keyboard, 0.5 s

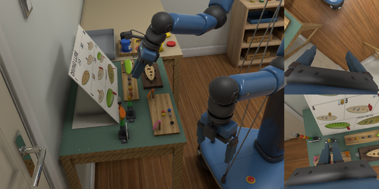R -56 615 918, -46 89 -5, -10 0 100, 13. L 187 682 590, 0 100 0, 65 0 -76, 94. Camera 814, -3 62 79, 100 5 0

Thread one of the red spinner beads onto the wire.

R> a33 r7 s18 x3
